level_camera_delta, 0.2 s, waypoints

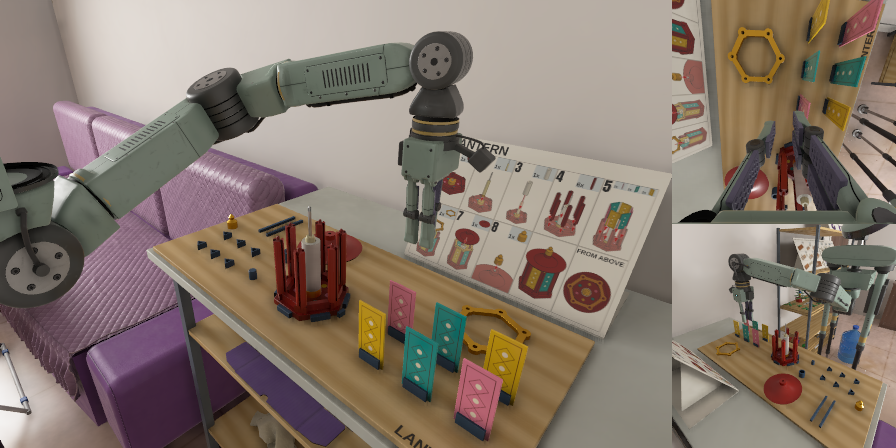R 138 278 559, 0 100 0, -62 0 -78, 22. Base. Camera 480, 0 43 90, 100 0 0

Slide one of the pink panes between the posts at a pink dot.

R477531479500509500500 B500500500
